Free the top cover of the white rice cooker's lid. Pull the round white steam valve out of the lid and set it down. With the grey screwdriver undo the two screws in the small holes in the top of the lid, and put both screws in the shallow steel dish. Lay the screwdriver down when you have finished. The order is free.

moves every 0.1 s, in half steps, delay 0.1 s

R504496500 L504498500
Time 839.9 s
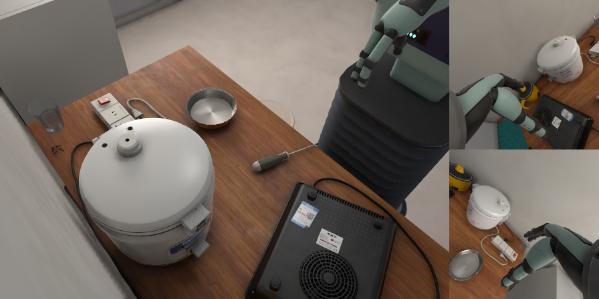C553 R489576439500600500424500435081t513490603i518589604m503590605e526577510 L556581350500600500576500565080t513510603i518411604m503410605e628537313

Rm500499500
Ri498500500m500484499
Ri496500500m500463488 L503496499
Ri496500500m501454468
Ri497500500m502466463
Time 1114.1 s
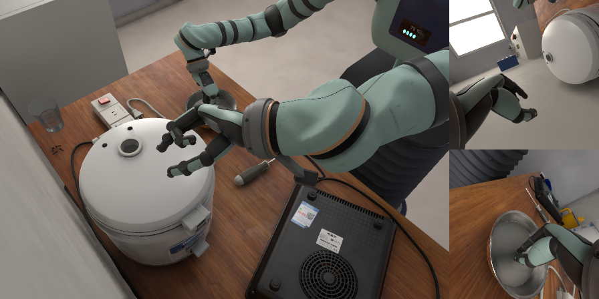C553 R488688429489599492557500418000t513529604i514545606m505537556e540652485 L483588312419547464541500409015t513480604i513441605m505463562e595554328

Rt500493500i499518496m500500504
Rt500497500i500505499m500500503
Ri500496502
Ri500494503
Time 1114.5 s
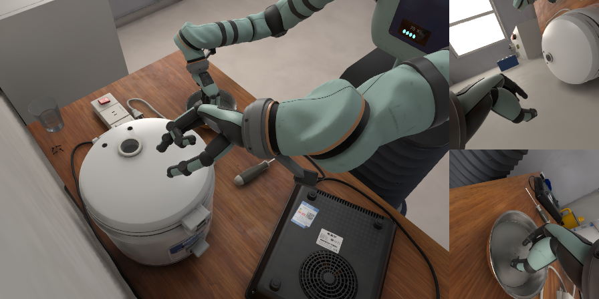C553 R488688429489599492557500418020t513518604i513566602m505537561e540652485 L483588312419547464541500409015t513480604i513441605m505463562e595554328

Rm500500501
Ri500497500
Ri500499500
Rt501505499i501495499m500500499
Rm500500497
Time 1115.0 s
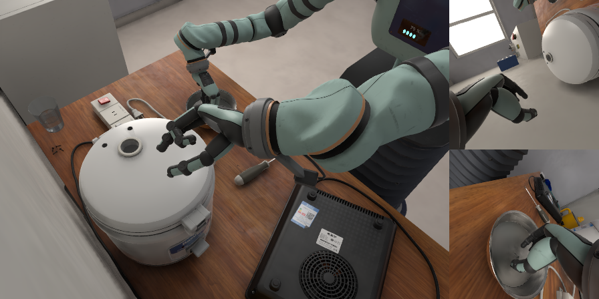C553 R488688429489599492557500418018t513518604i513560605m505536562e540652485 L483588312419547464541500409015t513480604i513441605m505463562e595554328

Rt500503500
Rt500502500m500500497
hold
Rt499498501i499503501m500500503
Rm500500504
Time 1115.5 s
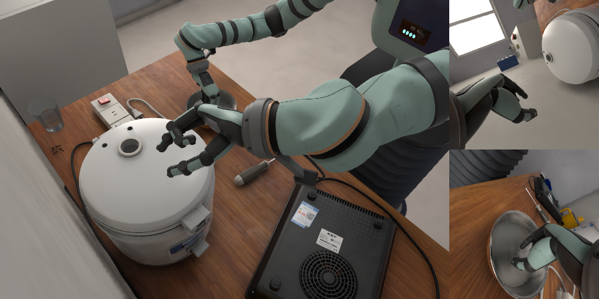C553 R488688429489599492557500418012t513522604i514556604m505537558e540652485 L483588312419547464541500409015t513480604i513441605m505463562e595554328

R502494501t499497501m500500503
R502488501
R503476499t500499500
R503464499
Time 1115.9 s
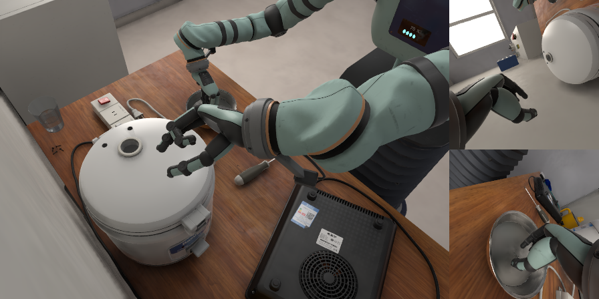C553 R488687429489599492557500418016t512520605i513559605m505536562e540651486 L483588312419547464541500409015t513480604i513441605m505463562e595554328

R502452501e486486506
R502446501t500501500
R503452499
R503462499
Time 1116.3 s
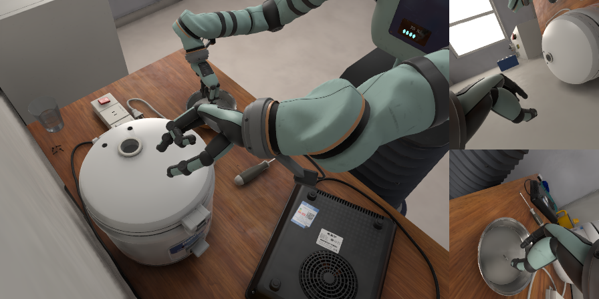C553 R488678429488599492557500418016t512519605i513559605m505536562e537648488 L483588312419547464541500409015t513480604i513441605m505463562e595554328

R502478501
hold
R503496499
hold
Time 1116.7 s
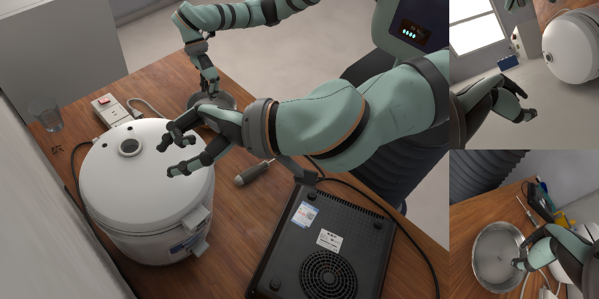C553 R488673429489599492557500418015t513520605i513559605m505536562e535646490 L483588312419547464541500409015t513480604i513441605m505463562e595554328

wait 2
Rt500499500i500501500m500500501
Rt500493501i501506501m500499508
Rt500484501i503517501m499509527
Rt500475499i504521500m498534539
Rt501479499i505522498m500551532
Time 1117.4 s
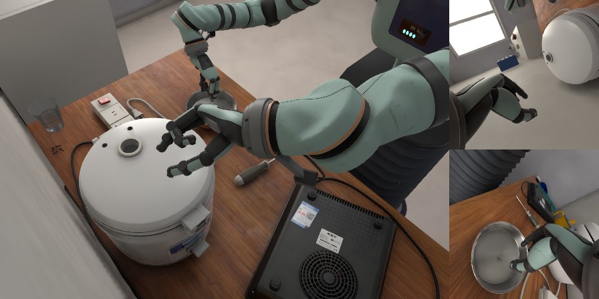C553 R488673429489599492557500418026t512513606i514567607m505536574e535646490 L483588312419547464541500409015t513480604i513441605m505463562e595554328

Ri505514498m501543515
Rt500492498m502520503
Rm501509499
hold
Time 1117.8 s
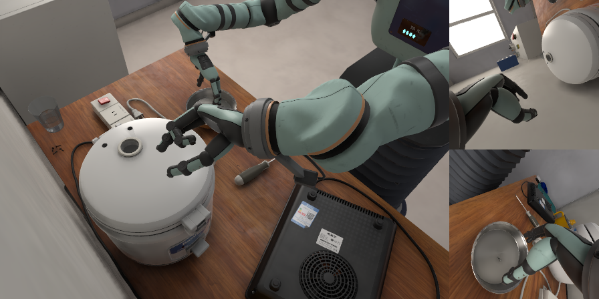C553 R488673429489599492557500418081t513492604i520588605m505586606e535646490 L483588312419547464541500409015t513480604i513441605m505463562e595554328

R506496492502500501500t500509501i500495501m500496500
R516496472507500499500t500515501i500490501m500488500
R527496449513500500500t500514501i500489500m500488500
R535496428518500500500t500505500i500493499m500489500e474502457
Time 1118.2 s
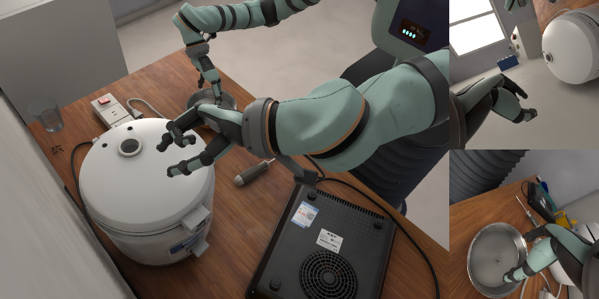C553 R489673426489599495557502418072t513498604i520582606m505583606e534645489 L483588312419547464541500409015t513480604i513441605m505463562e595554328

R543496416521500499500t500504500i500499499m500495500e469500445
R544496413522500500500i500496500m500496500e465496439
R544496413522500500500t500507500i500498500m500499500e465492430
R544496413521500499500t500501500i500499500m500499500e467490422
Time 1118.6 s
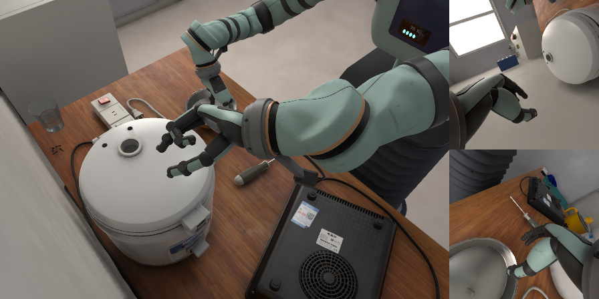C553 R498673409489599511557515419056t513506604i520575605m505573605e528645478 L483588312419547464541500409015t513480604i513441605m505463562e595554328

R544496414519500498500i500499500e471492417
R544502414516500499500e482496413
R544508414511500501500e496502416
R543512416504500500500i500499500e508508419
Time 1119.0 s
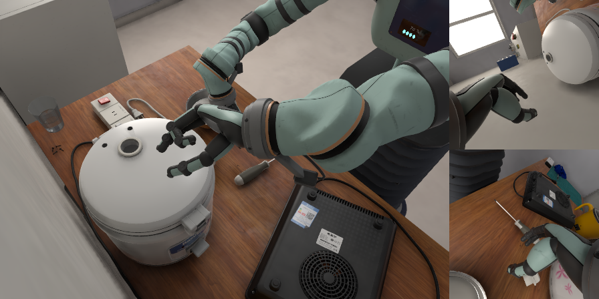C553 R507674390490596526557527422052t513508604i520573605m505572605e522643460 L483588312420547464541500409015t513480604i513441605m505463562e595554328

R540516426e516510430
R532512442e517510446
R523506462
R512502484
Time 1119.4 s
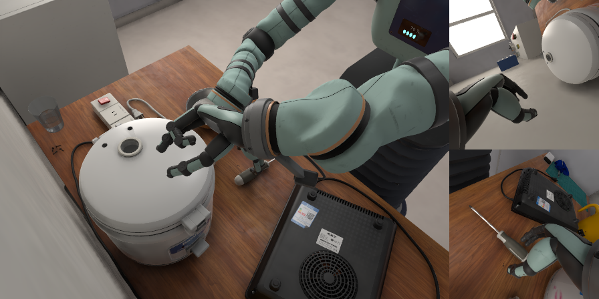C553 R515678374490595529557529423052t513507604i520572605m505572605e524645445 L483588312419547464541500409015t513480604i513441605m505463562e595554328

hold
R502498501500502500500
hold
hold
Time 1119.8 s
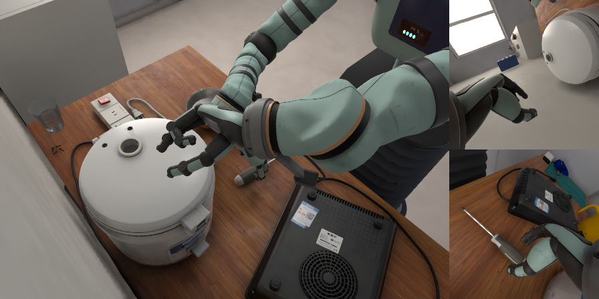C553 R516678372490595529556529423052t513507604i520572605m505572605e525645444 L483588312419547464541500409015t513480604i513441605m505463562e595554328

R502514501t500502500i500498500m500498500
R501530498i500499500m500499500
R501538498t500508500i500497500m500496499
R500538500t500503500i500497500m500496500
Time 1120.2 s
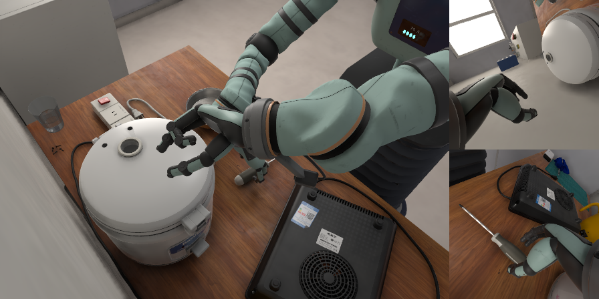C553 R516682372491595529556529423050t513508604i520571605m505571606e526646443 L483588312419547464541500409015t513480604i513441605m505463562e595554328

R502530501t500506500i500496500m500496500
R502520501t500499500i500498500m500499500
hold
R502500501
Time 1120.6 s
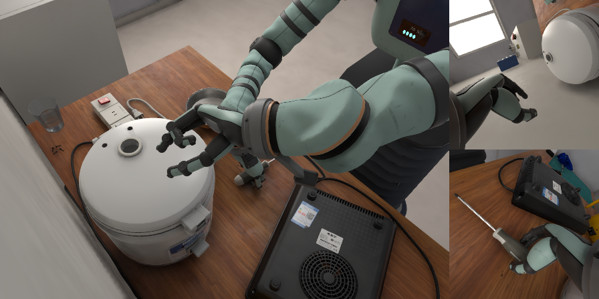C553 R516690372491595529556529423041t513514605i520567605m505567605e529649443 L483588312419547464541500409015t513480604i513441605m505463562e595554328

R502498501
hold
Rt500502500i500497500m500498501
R502498501t500505500i500495500m500496501
Ri500495500m500496500
Rt500504500i500495500m500495500
